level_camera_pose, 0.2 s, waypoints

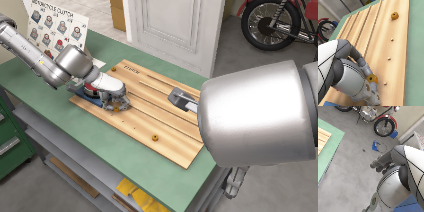R 144 355 220, 0 100 0, 76 0 65, 104, tips 9 -10 133, 25 112 135, 7 113 135, -11 113 131. L -165 640 627, 0 100 0, -100 0 -1, 4, tips 17 -36 122, 18 -67 123, 7 -47 70, -11 -45 62. Camera 659, -1 71 71, 100 2 0
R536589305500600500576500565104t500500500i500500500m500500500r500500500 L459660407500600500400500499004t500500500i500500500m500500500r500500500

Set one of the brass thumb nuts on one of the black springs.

L458654408500600500400500503000t500493498i501507497m500500498r500500499
